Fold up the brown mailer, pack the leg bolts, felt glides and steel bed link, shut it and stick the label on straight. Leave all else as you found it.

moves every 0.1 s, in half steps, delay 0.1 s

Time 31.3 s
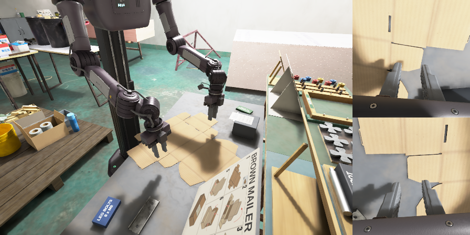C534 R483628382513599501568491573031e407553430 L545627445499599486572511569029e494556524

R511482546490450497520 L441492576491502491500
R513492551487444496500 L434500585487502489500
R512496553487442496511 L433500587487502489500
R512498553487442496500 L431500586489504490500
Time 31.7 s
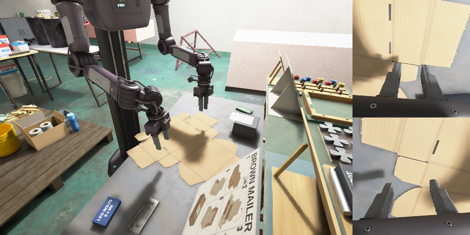C534 R486624392515599498536497593060e403554430 L532624461506597479574510567029e480558549

R515498552487442496510 L433502581489504490500
R516498550487442496500 L439514570
R514498549489442495511 L452534557503502504500
R513498551489442495500 L475568532519502516500
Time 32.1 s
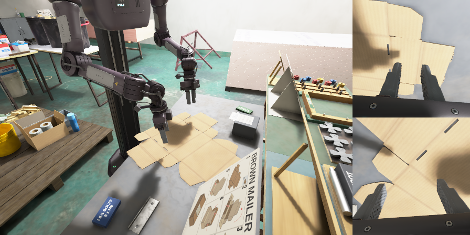C534 R489624403520598495491507599081e398553426 L519627478510596473576510565029e474551570

R515498552487442496510 L491590509528500525500
R515502552487442496500 L497560496520500519500
R511506550491444496504 L496518498
R501520547498456499500 L496498503502500501500
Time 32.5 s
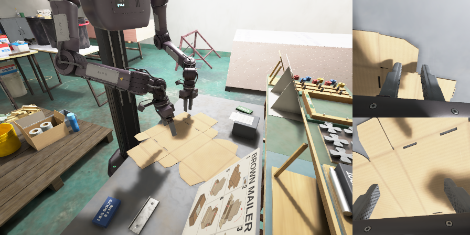C534 R493625416525597497445517582099e397551422 L517641480497599487575510566029e476556558

R490542538507472504500
R485570526520486510500
R480584517526494515500
R486556511517498511500
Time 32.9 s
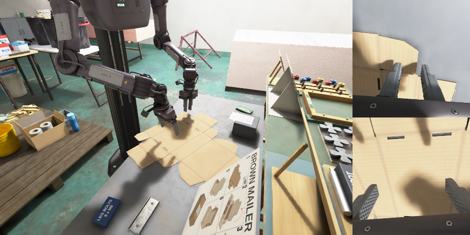C534 R491637422520598510434506574099e404551423 L516641481497599488575510566029e476556558

R494514504505502503500
L496498503
R495496502500500500500
R497498501
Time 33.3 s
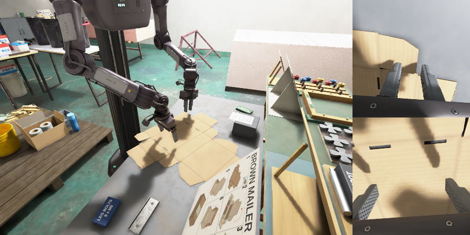C534 R490641422517597515434500575099e405551423 L517641480497599488575510566029e476556558

hold
hold
hold
R500500500 L498500499
